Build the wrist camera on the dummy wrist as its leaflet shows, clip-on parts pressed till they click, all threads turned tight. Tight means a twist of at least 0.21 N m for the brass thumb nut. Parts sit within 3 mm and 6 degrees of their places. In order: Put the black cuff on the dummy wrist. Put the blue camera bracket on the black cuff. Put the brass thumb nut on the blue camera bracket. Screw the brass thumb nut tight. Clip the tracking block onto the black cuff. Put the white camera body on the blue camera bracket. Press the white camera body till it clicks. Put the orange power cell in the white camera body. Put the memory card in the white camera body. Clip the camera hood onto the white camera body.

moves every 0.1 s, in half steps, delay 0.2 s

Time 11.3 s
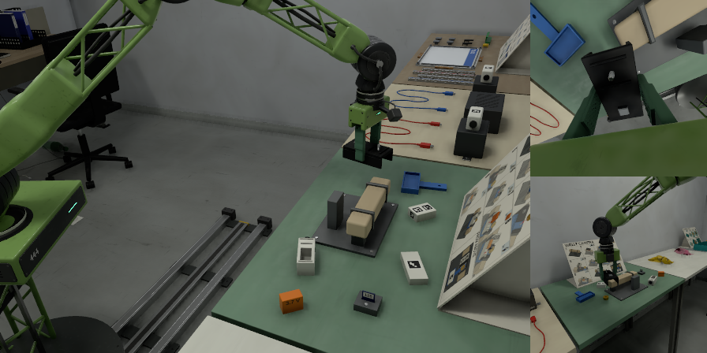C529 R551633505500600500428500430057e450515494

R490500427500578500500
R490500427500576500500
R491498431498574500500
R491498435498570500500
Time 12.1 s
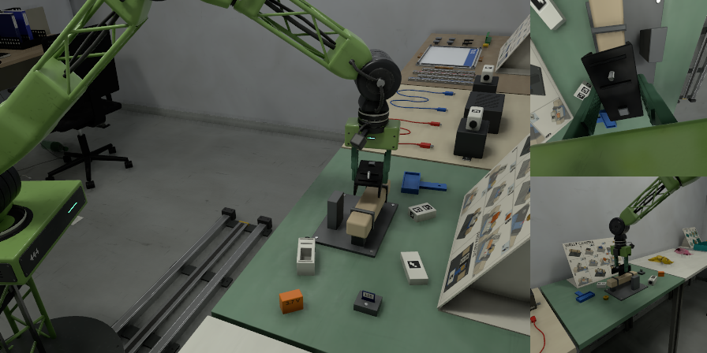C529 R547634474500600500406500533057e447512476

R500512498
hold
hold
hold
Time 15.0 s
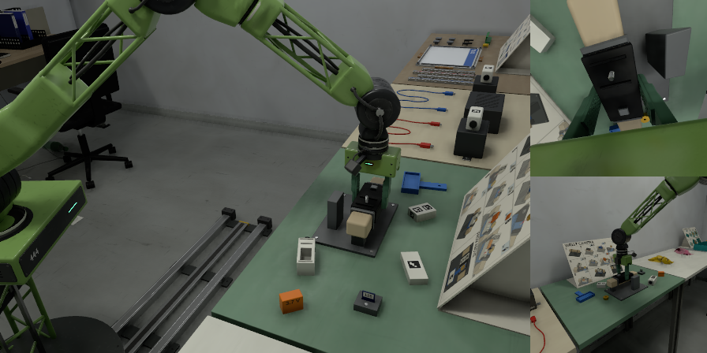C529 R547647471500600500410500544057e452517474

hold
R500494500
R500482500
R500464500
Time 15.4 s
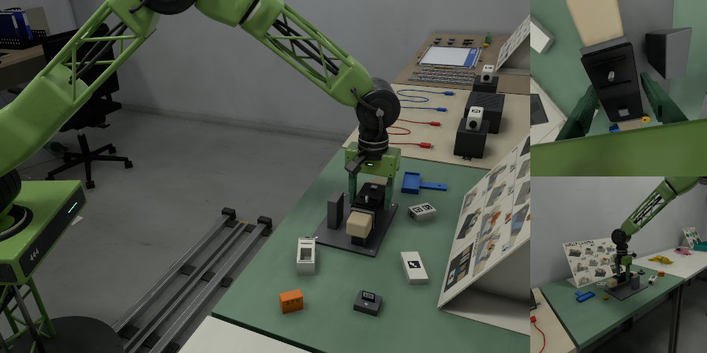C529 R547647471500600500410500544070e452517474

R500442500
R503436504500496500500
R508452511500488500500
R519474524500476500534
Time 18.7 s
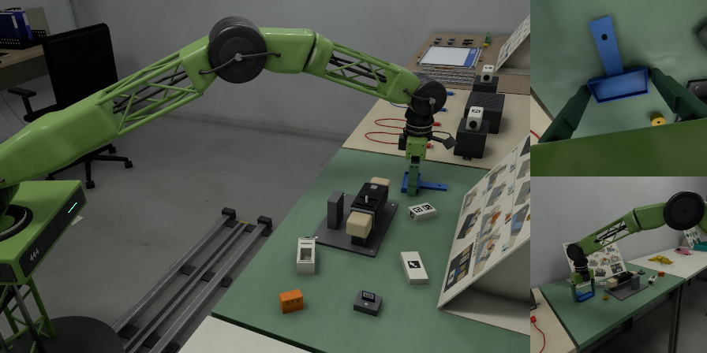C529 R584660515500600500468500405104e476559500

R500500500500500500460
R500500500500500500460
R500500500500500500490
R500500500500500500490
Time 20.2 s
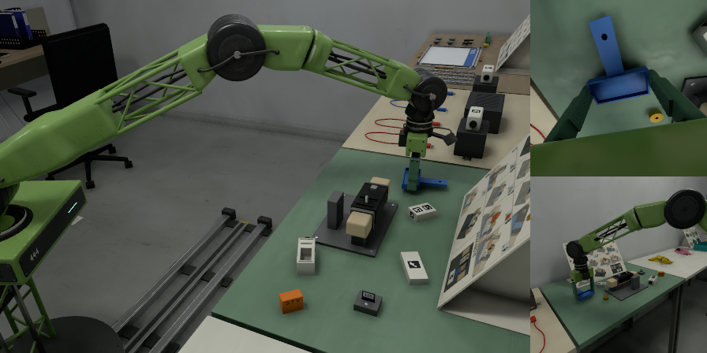C529 R584655515500600500468500405091e475558500

R441404453500504500500
R421418440500506500500
R410444431500506502500
R405474426500506502500
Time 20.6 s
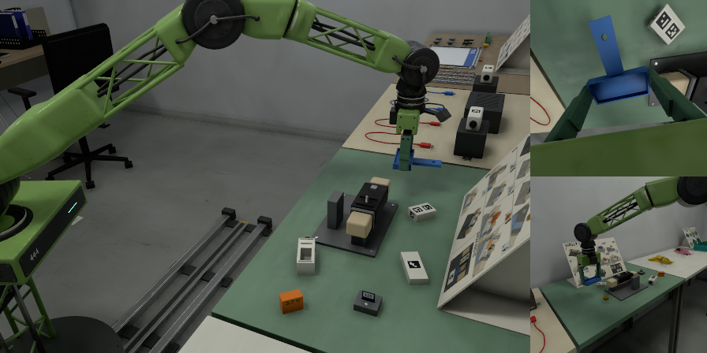C529 R574636507501600500466500406091e466539496

R403490424500506502500
R403498426498506502500
R405498426498506502500
R408500430500506502500
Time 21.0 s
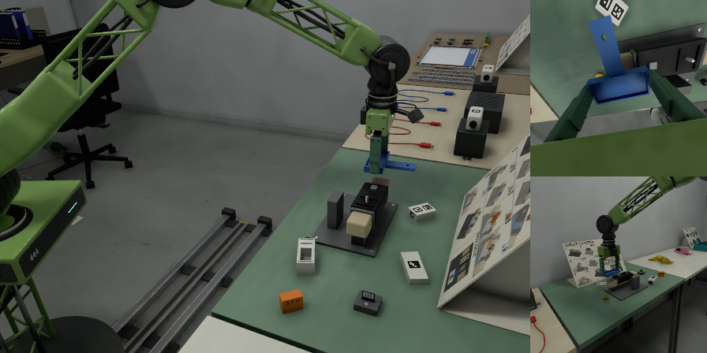C529 R553631491501600500461501408091e451517487

R414500433500506502500
R432500447
R451500462500504500500
R473506479
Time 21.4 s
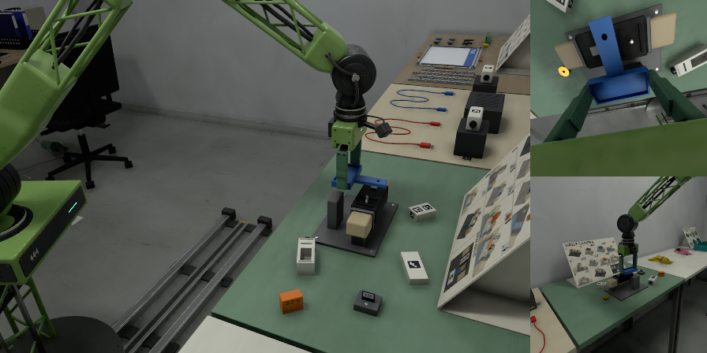C529 R534631476500600500457500410091e439503478

R488510489
hold
hold
hold
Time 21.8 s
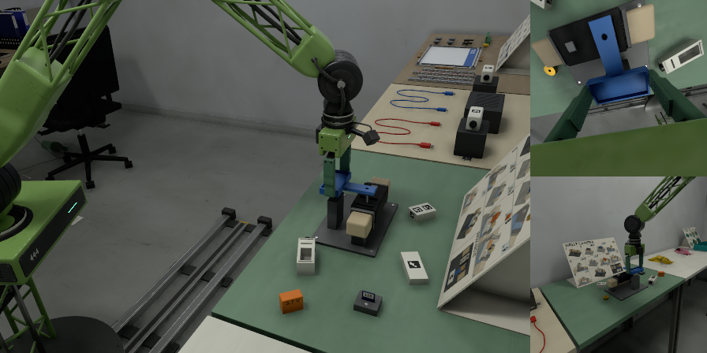C529 R528632472500600500456500410091e435499475

hold
hold
R500500502
hold
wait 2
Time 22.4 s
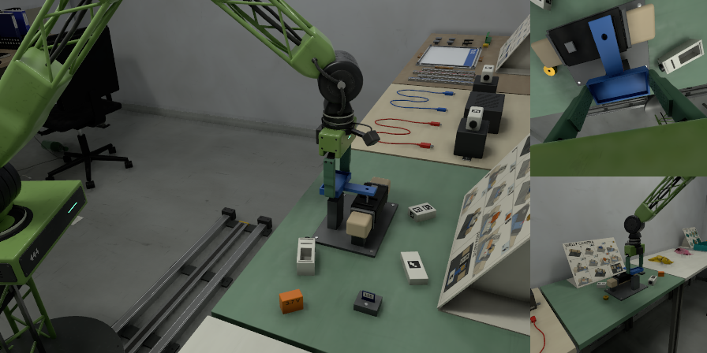C529 R528632472500600500456500410091e436500475

R500502500
R500504498
R500508498
R500510500
R500510500
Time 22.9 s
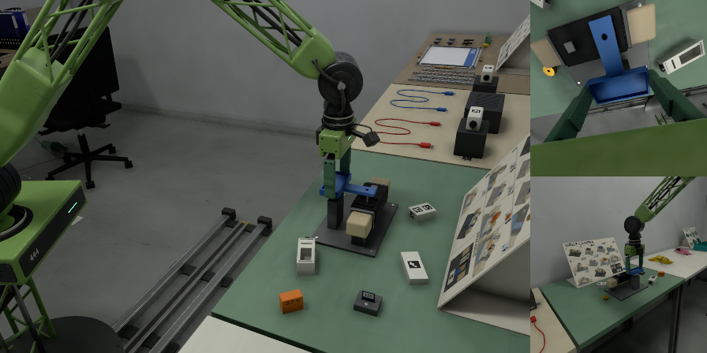C529 R528633472500600500456500410091e436500475

R500510500
R500510500
R500512500
R500512500
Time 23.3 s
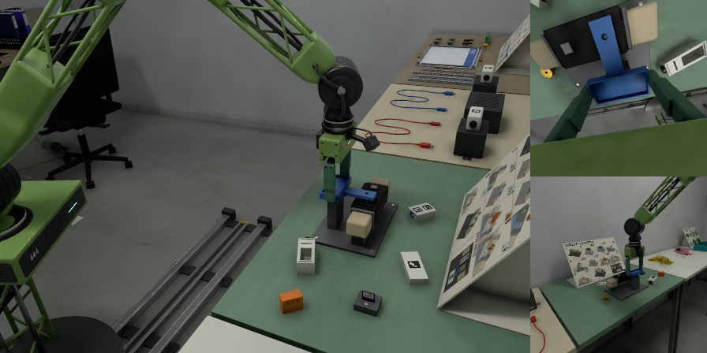C529 R528635472500600500456500410091e437501475

R500510500
R500510500
R500510500
hold
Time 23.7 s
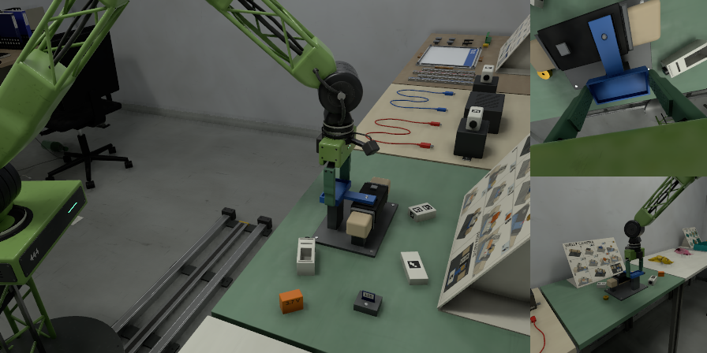C529 R528638472500600500456500410091e438502475

R500502500
hold
hold
R500502500500500500513
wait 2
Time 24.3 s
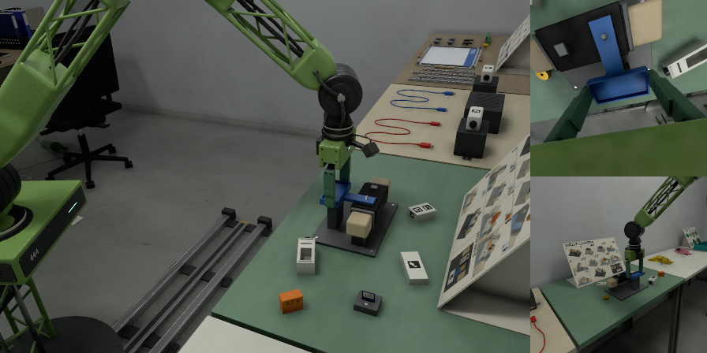C529 R528638472500600500456500410091e439502475

hold
hold
hold
R500494500
R500482500
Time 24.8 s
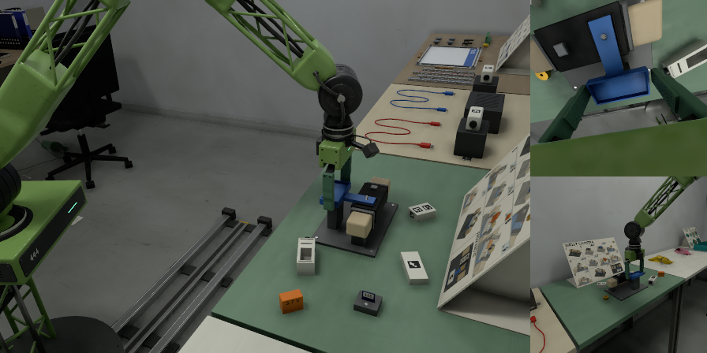C529 R528639472500600500456500410104e439503475

R503468504500496500500
R507458509500488500500
R515462520500476500460
R525480535500460500460
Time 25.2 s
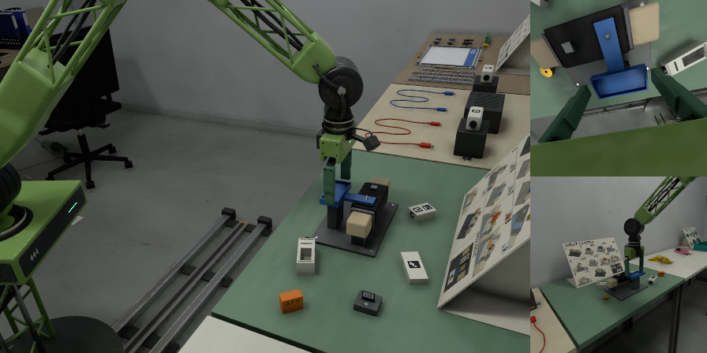C529 R529634472500600500458500409104e437501475

R535496548500444500460
R542500557500432500460
R545498563500426500464
R547502564500424500500
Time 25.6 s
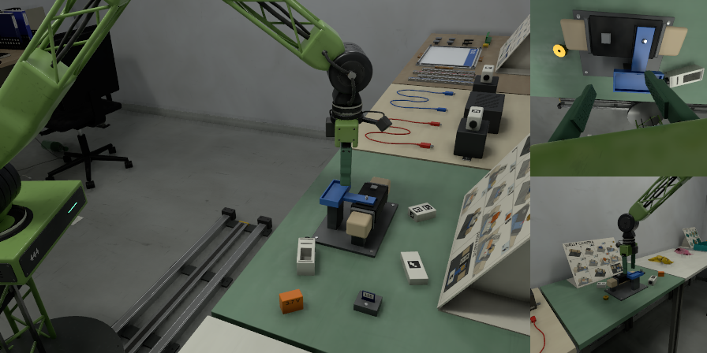C529 R535630481500600500492500400076e438502479

R547504566500424500500
R547502566500424500500
R545512565500424500500
R542528559500428498500
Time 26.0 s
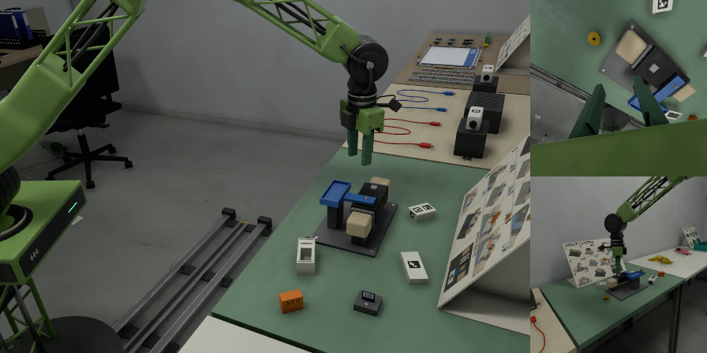C529 R545630495500600500548500413047e444509487

R539550551500438498500
R530570540500454500500
R520580526502470500500
R508576511502486500500
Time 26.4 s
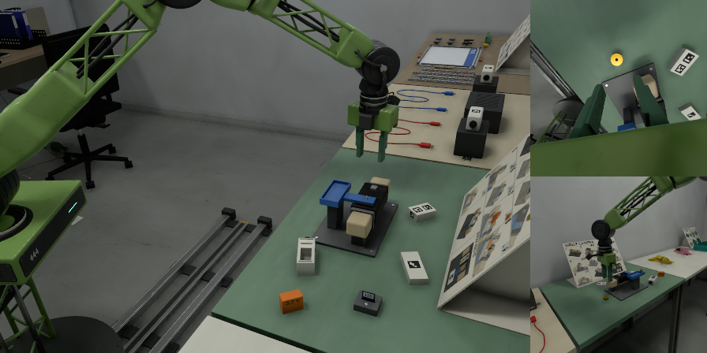C529 R554638507500600499585500447047e452518495

R502560502500496498500
R500540502
R500520500
hold
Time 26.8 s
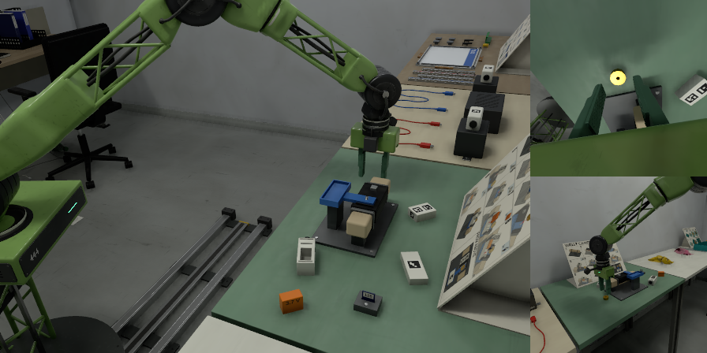C529 R556653510500600500590500456047e459527497

R500500500
hold
hold
R500500500500492500500
R500500500500482500500
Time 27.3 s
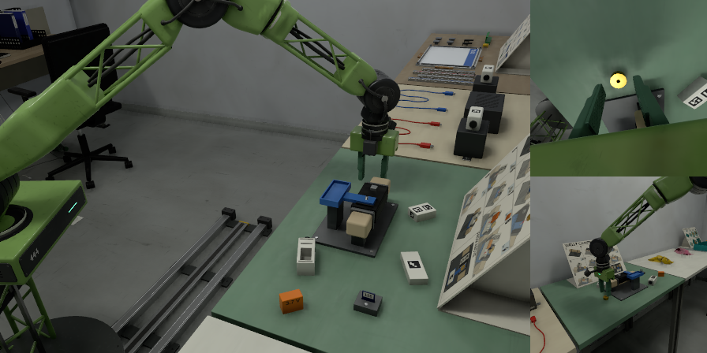C529 R556654510500600500590500456047e459529497

R500502500500468500500
R500506500500454500500
R498514500500450500500
R498524500500452500500
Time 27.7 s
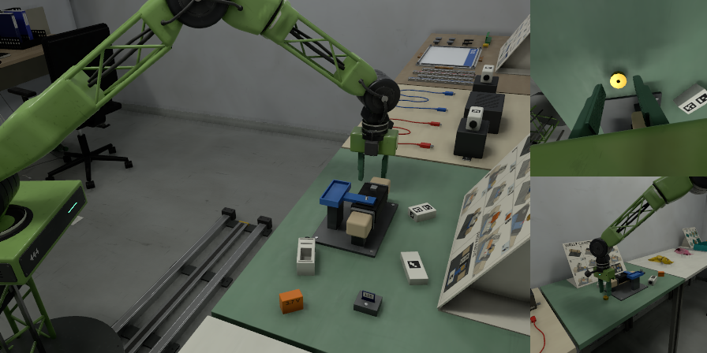C529 R556654510500600500595500469047e459529497

R500528500500464500500
R500530500500478502500
R500522500
R500516500500498500460
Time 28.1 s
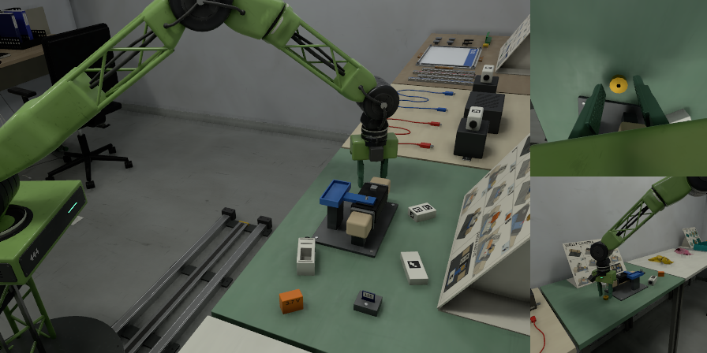C529 R556659510500600500600500503047e461531498

R498506500500500498460
R500502500500500500460
R500500500500500500463
hold
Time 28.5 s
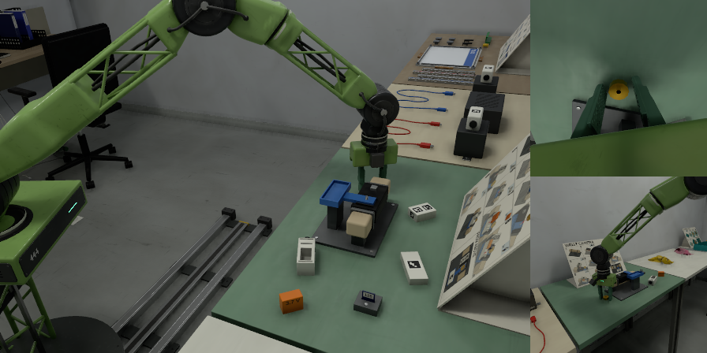C529 R556663510500600500600500507037e462533498

hold
hold
hold
R500488500
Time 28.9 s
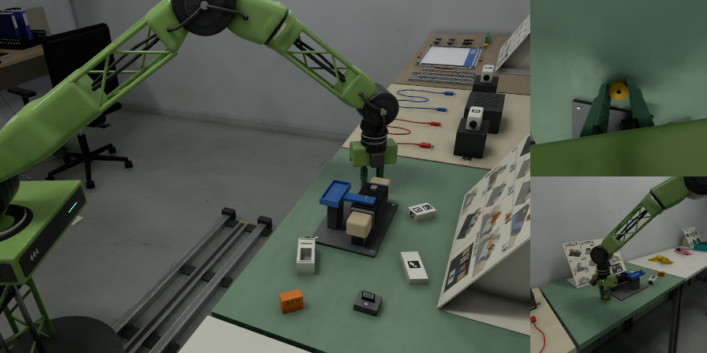C529 R556663510500600500600500507027e462533498

R500472498
R500444498
R499420494500496500500
R493398477500482500500
R488394455500468502500
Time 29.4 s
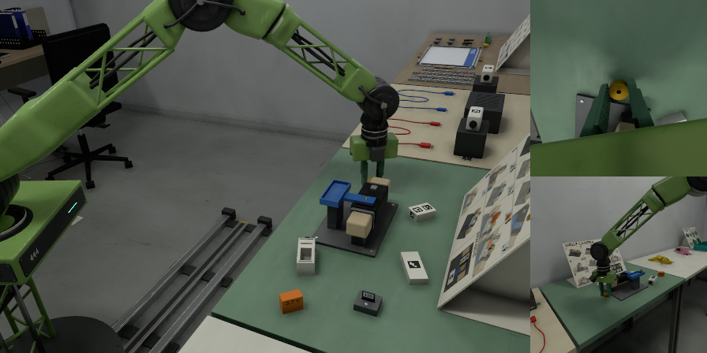C529 R556656510500600500600500507027e460529497

R483408432500452502500
R478430412500440500500
R475460404500434500500
R473482405500432500500
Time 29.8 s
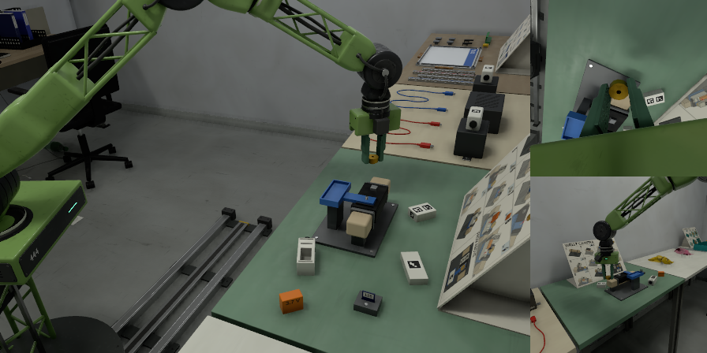C529 R553635501500600500595500530027e452517491

R475494406500434500500
R473496407500434500500
R479508418498442500500
R483522436498454500500
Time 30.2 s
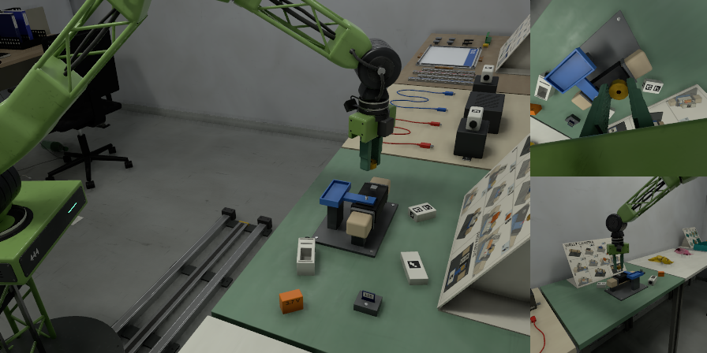C529 R548629480500600501569499573027e446510479

R488526459500470500500
R493526481500486500500
R499518494
hold
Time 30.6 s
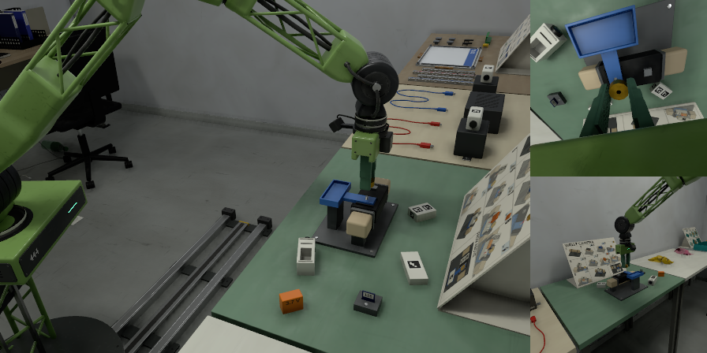C529 R544633465500600500539500592027e445509471

hold
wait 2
R500502500
R498504500
R498508500
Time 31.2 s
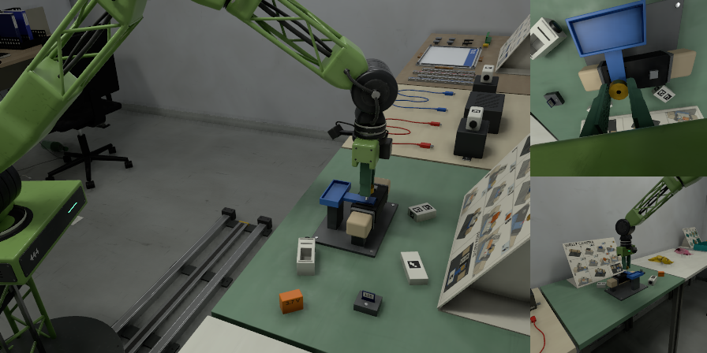C529 R543635464500600500537500593027e446510471

R500510500
R500512500
R500510500
R500508500
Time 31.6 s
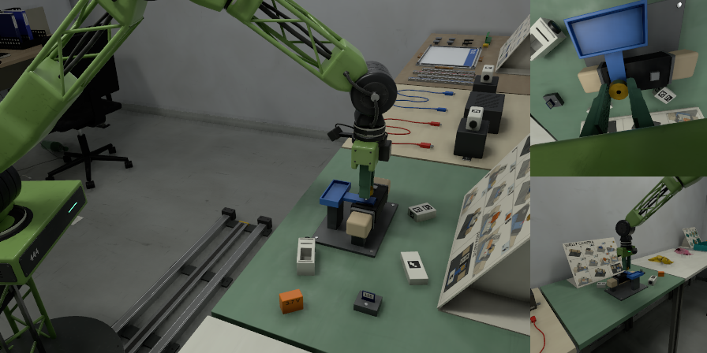C529 R543637464500600500537500593027e446511471

R500506500
hold
hold
R500504500500534500500
R500504500500568500500
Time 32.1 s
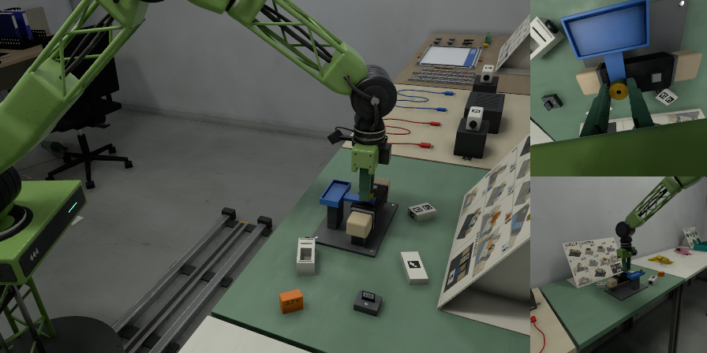C529 R543638464500600500537500593027e447511471

R500504500500580500500
R500504500500582500500
R500504500500584500500
R500504500500584500500
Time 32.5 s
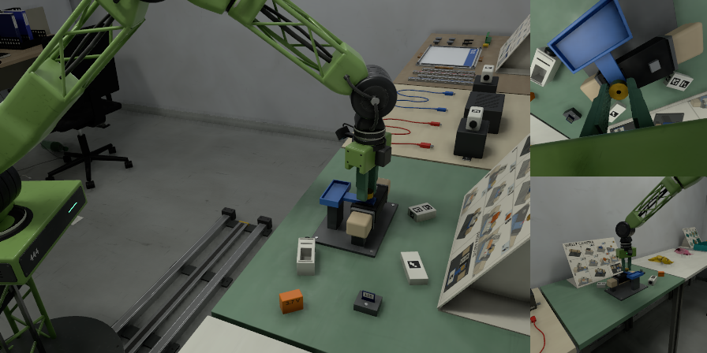C529 R543638465500600500571500571027e447511471

R500504498500582500500
R498504498500582500500
R498504500500584500500
R498504500500584500500
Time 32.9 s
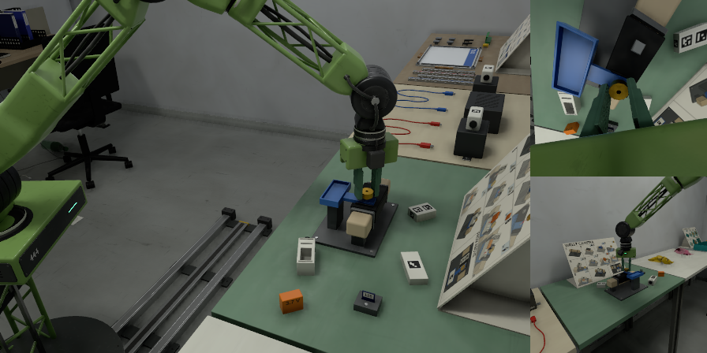C529 R543638465500600500599500516027e447512471

R498504500500582502500
R498504498500582502500
R498504498500584500500
R498502498500584500500
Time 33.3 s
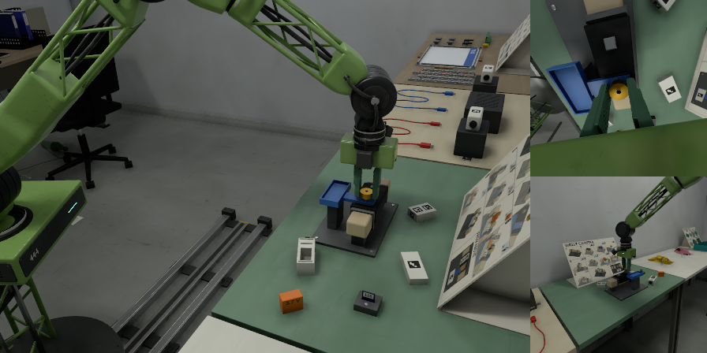C529 R544638465500600500589500455027e447512471

R498502500500582502500
R498502500500582502500
R498502500500584500500
R496502501500584500500
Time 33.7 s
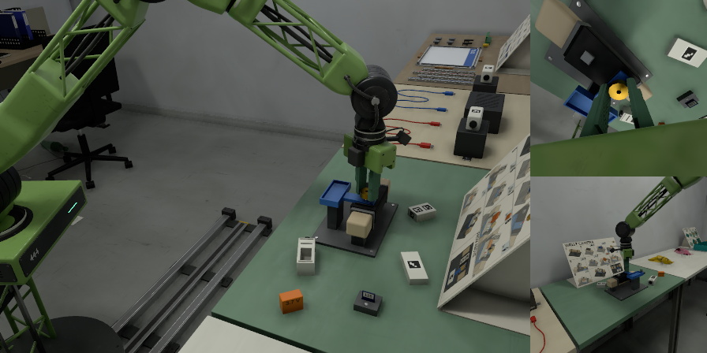C529 R544638464500600500546500411027e447512471

R496502501500582502500
R496502501500582502500
R498502500500584502500
R496502501500584502500
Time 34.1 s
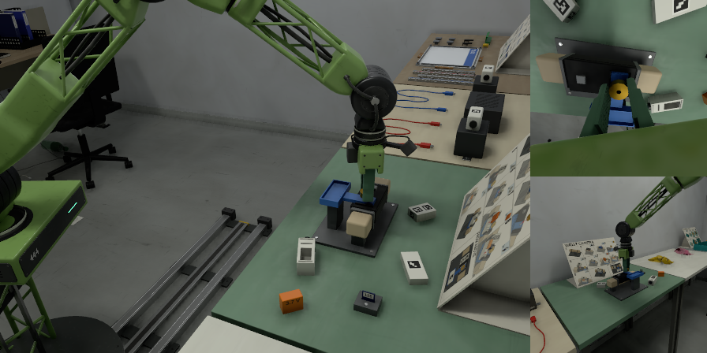C529 R544638464500600500485500401027e447511471

R496502501500582500500
R498502502500582500500
R498502502500582502500
R498502502500584502500
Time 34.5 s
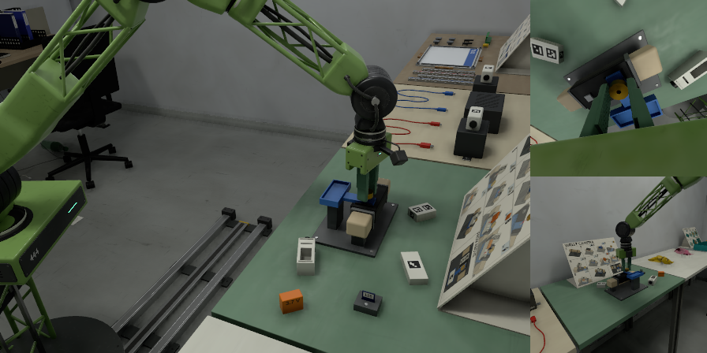C529 R544638464501600500430500428027e447511471

R498502500500584500500
R498502502500582500500
R498502502500582502500
R498502502500584502500
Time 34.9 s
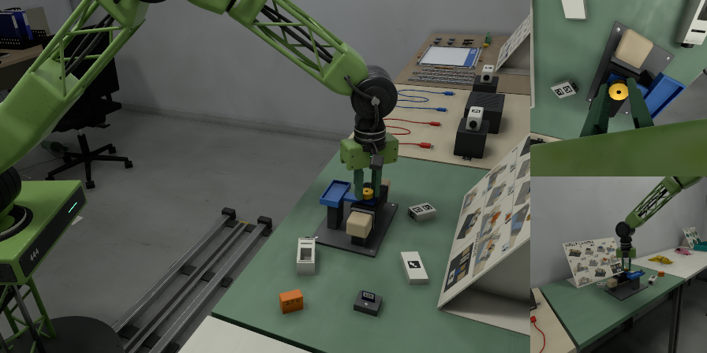C529 R544638464500600500401500483027e447512471

R498502500500584500500
R498502500500582500500
R498502500500582500500
R498502502500582500500
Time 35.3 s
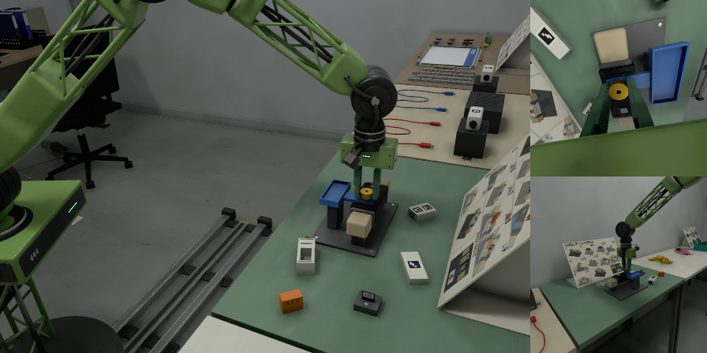C529 R543638464500600500410500544027e447511471

R500502500500582502500
R500502500500582502512
R500502500500562500500
hold
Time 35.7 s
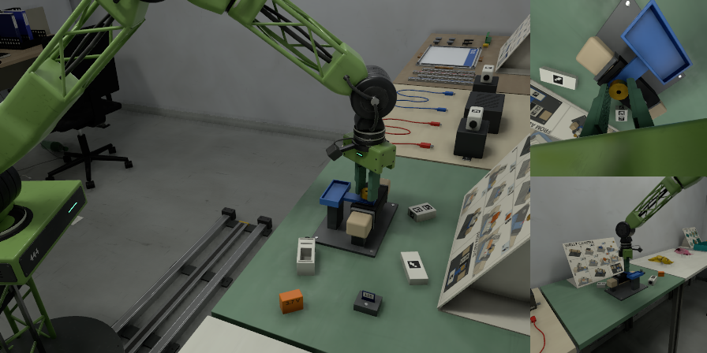C529 R543638464500600500453500588027e447512471

R500500500500506500500
hold
hold
R500500500500464500500
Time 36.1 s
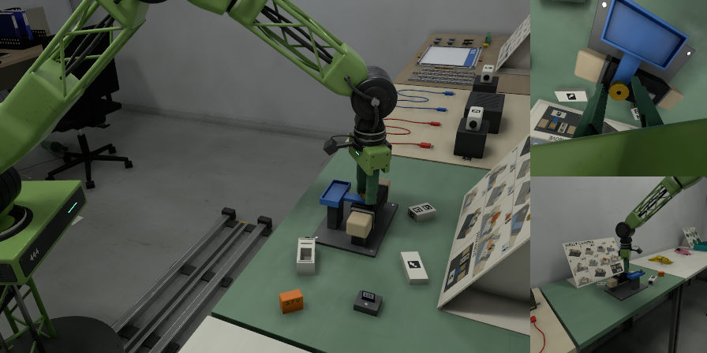C529 R543639464500600500479500598040e447512471

R500500500500430500500
R500500500500420500500
R500500500500420500500
R500500500500422500500
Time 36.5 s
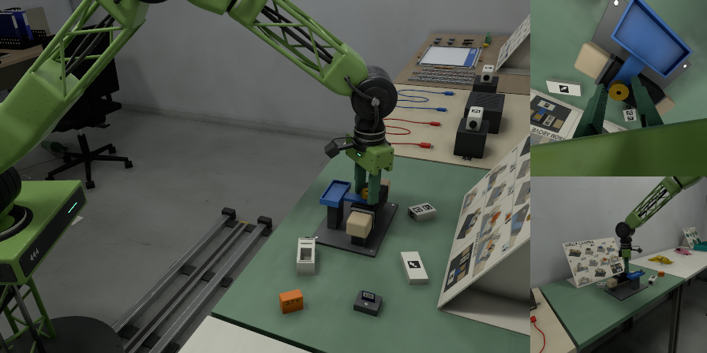C529 R543639464500600500454500589040e447512471

R500500500500422500500
R500500500500420500500
R500500500500420500500
R500500500500420500500
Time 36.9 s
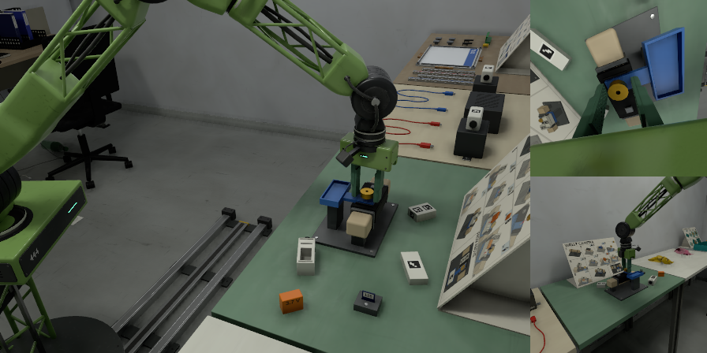C529 R543639464500600500412500547040e447512471

R500500500500420500500
R500500500500420500500
R500500500500420500500
R500500500500420500500
